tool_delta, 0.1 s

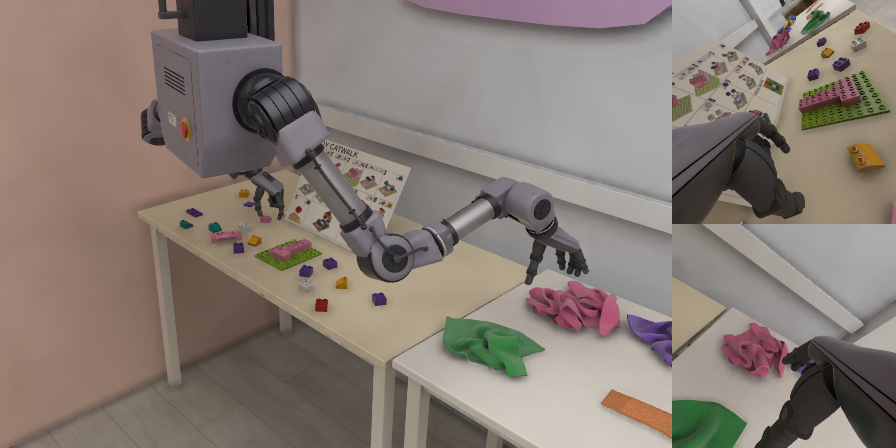R 481 714 1330, 0 100 0, 86 0 51, 96, tips 15 -12 123, 26 105 124, 5 106 125, -16 106 122, -40 102 103. L -203 864 1999, 0 100 0, -96 0 28, 35, tips 15 -12 124, 23 -80 126, 5 -44 74, -11 -40 66, -27 -38 59. Base. Camera 910, 0 41 91, 100 -1 0

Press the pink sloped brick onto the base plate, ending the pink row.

R500500500 L454527506500500483496t500497500i500501500m500500500r500500500l500500500
